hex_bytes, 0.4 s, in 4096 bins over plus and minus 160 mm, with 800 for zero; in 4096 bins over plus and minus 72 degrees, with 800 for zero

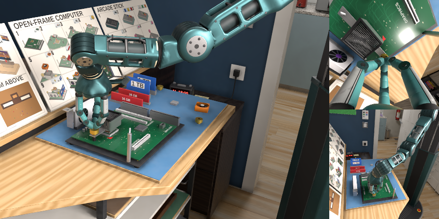R -164 473 918, 0 100 0, -10 0 -99, 0, tips 0 -7 152, 6 3 153, -6 3 153. Base. Camera 563, 3 41 91, 100 -7 0

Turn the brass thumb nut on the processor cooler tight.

7FC8048057FE7FE805E848007ED80C81280680F7F680180E800800800
